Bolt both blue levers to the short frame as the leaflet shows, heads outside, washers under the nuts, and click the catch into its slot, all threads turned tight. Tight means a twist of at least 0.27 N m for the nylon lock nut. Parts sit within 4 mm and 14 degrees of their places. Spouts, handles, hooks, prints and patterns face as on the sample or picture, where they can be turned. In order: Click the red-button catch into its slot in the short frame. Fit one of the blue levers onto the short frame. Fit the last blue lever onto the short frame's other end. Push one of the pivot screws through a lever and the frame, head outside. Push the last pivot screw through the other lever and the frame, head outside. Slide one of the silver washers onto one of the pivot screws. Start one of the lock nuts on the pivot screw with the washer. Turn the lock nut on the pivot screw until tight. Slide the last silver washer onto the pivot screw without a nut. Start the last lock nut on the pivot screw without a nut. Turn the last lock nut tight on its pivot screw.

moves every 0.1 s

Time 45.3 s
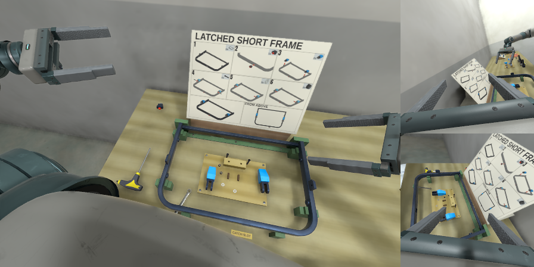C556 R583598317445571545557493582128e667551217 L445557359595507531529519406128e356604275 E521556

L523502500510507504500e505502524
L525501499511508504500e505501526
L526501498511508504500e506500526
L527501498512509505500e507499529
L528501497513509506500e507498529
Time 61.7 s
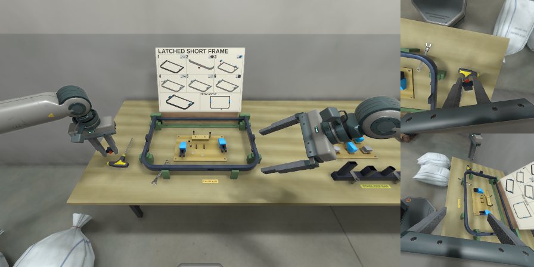C545 R550602341436573526510474596115e664553275 L412632359496599510405499470031e351556296 E500545

R506509523533473480472 L564506481500506500500
R506510522533471478500 L566506480500506499500e530505538
R505510522532471477471 L566506480500507499500
R505510522531470475500e494498518 L565506480500507499500
R505509523531470475483 L565507480499507499500
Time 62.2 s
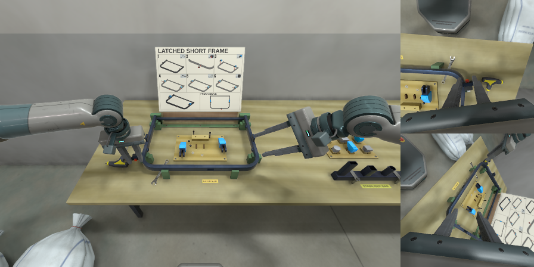C545 R552606351446576537459438567058e661554281 L439635352497599510402499479031e363558312 E500545

R505509523530470474500 L565507480499506499500
R505509523529470473500 L566506480500506499500
R505509523528470472500 L566506480500507500500
R506509523526470471500 L566506480500507500500
R506509523525471470500 L565507480500506500500
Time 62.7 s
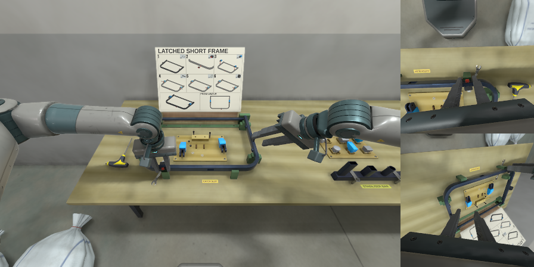C545 R554610361458577548417446512041e658554288 L467638344498599510401499488031e385564329 E500545

R505509525524471469500 L565506480500506499500
R505510527523472469500e488499522 L563506481500506499500
R505511530521473470500e489498521 L561506481500505499500
R505510527517478476500e490498517 L558506482500504499500
R503508522512484482500 L556505483500503499500
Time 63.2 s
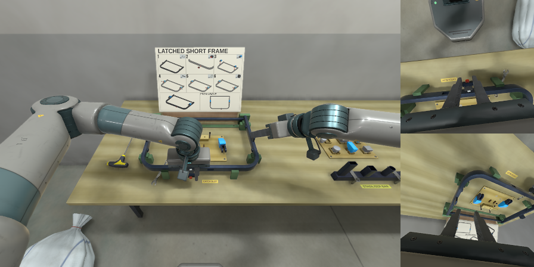C545 R557615373469575558407489464041e653554296 L494641336499600510400499496031e411569340 E500545

R502505512 L550505486
R500501505503497495500 L544505490501502499500
L530506499
L518506507
R498499499500500500500 L507505511500501500500
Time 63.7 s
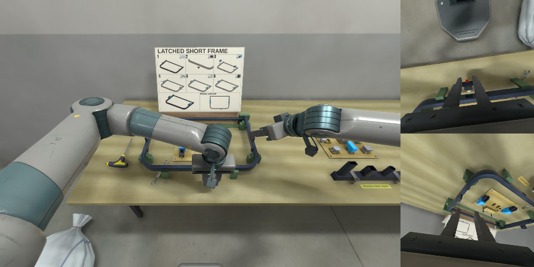C545 R557617376471574560410500457041e652554298 L511644334500599510400500498031e428572343 E500545

L502504510
R499499499 L499502506
hold
L499499500
hold
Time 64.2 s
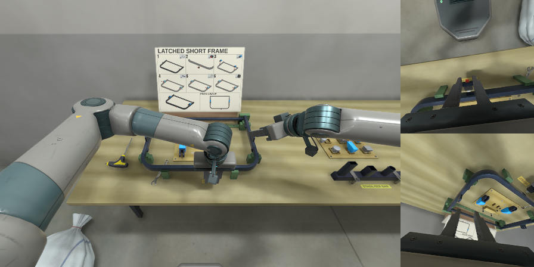C545 R557617376471574560410500457041e652554298 L512645337500599510400500499031e429573343 E500545

hold
hold
hold
R498499499 L498499499
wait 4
L499499500
L499499502
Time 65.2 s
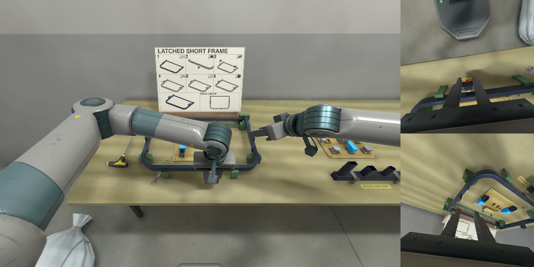C545 R557617376471574560410500457041e652554298 L512645337500599510400500499031e429572343 E500545

L499499504
L499499505
L499499505
L499499506
L499498506501499499500
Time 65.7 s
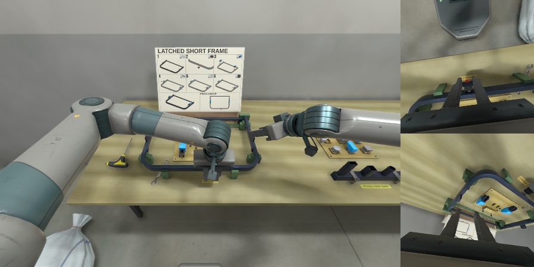C545 R557617376471574560410500457041e652554298 L512645339500599510400500499031e428572343 E500545

L499498506
L499499505
L499499505500500500500
L499499506
L499499506
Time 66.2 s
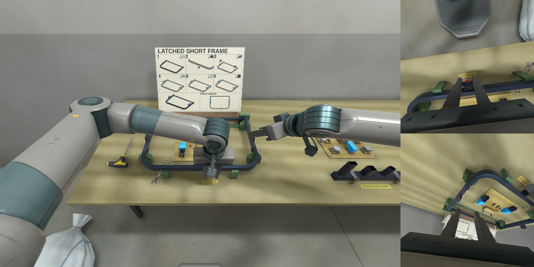C545 R557617376471574560410500457041e652554298 L512645342500600510400500499031e428572344 E500545

L499499499
hold
hold
hold
hold
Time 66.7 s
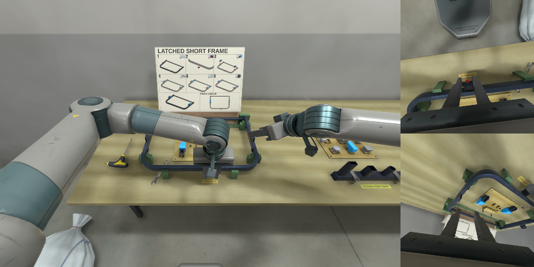C545 R557617376471574560410500457041e652554298 L512645342500599510400500498031e427572343 E500545

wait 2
L499498499
L499498498
L499497499
L499497502
L499497504
L499498506
L499498499
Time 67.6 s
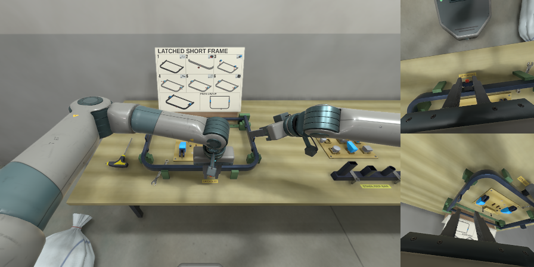C545 R557617376471574560410500457041e652554298 L512645342500600509400500499031e427572344 E500545

hold
hold
hold
hold
hold
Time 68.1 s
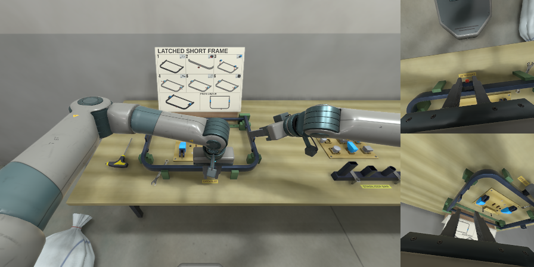C545 R557617376471574560410500457041e652554298 L511645342500599510400500498031e427572343 E500545

L499497498
L500496497
hold
L500497499
L499498502
L499498504
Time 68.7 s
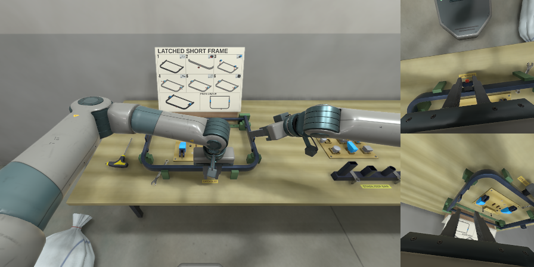C545 R557617376471574560410500457041e652554298 L512645341500600510400500499031e428572343 E500545

L499498506
L499498508
L499499499
hold
hold
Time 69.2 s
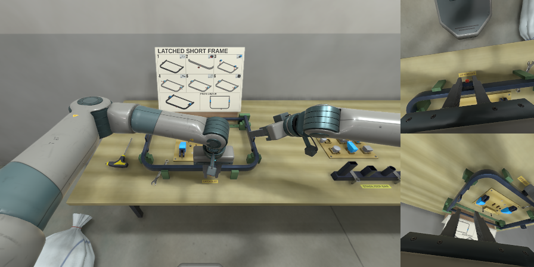C545 R557617376471574560410500457041e652554298 L512645342500599510400500498031e427572343 E500545

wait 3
L499498499
L499498498
hold
L499497500
L499497502
